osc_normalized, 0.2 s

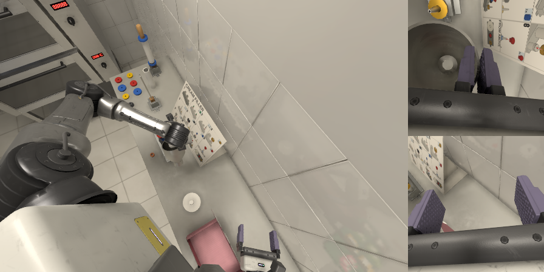R 250 -155 394, 77 54 -35, 57 -82 0, 94. L 305 291 297, 13 20 -97, 86 -51 1, 9. Base. Head 45 69. Camera 200 39 1010, 26 26 -93, 71 -71 0

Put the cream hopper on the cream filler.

[0.000, 0.000, 0.000, 0.000, 0.000, 0.000, -1.00, 0.002, 0.189, 0.085, 0.114, -0.088, -0.175, 1.00, 0.000, 0.000, 0.000, 0.000, 0.000]
